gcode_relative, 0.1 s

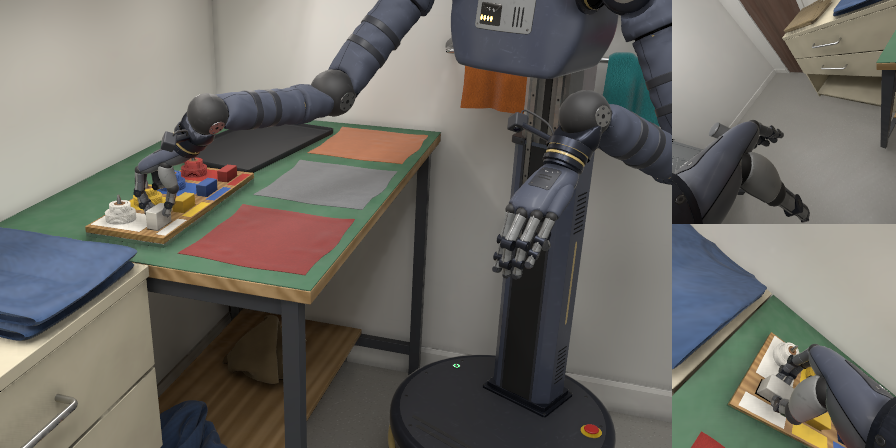R 659 -384 56, 2 -4 -100, 42 -91 4, 19, tips 15 29 124, 24 62 126, 7 62 125, -10 42 56, -22 42 51. L 454 287 113, 0 0 -100, -100 0 0, 96, tips 15 12 123, 21 -106 124, 4 -106 125, -13 -107 122, -28 -104 102. Base. Camera 1400 845 596, -65 -66 -38, -71 70 0

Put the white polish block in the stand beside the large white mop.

T1 G91 G1 X-0.2 Y0.0 Z-1.9 A0.0 B0.0 C0.0 S4.1
